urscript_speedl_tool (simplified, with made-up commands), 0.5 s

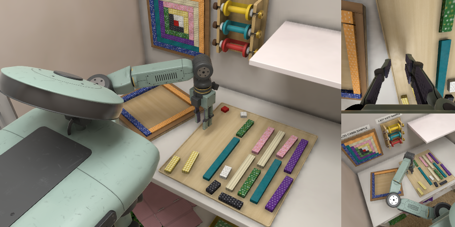R 72 872 1019, 0 100 1, 72 0 -70, 35. Base. Camera 939, -4 63 78, 100 6 0

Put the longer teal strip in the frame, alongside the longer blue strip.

speedl(in_tool([-0.032, 0.223, 0.011, 0.00, 0.00, -0.25]), a=5)
rq_move(181)
set_base([0.000, 0.000, 0.000])
